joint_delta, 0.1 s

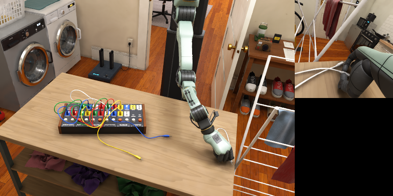R joints -20 42 60 32 -68 -30, 728 379 4, -7 23 -97, 64 76 13, 0, tips 23 42 128, 27 66 130, 8 54 76, -14 52 68. Torso joints 600. Base. Camera 1662 220 993, -77 -20 -60, -30 95 6

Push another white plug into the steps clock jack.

R506487587490455535500t501513494i501488492m500501499r500500499
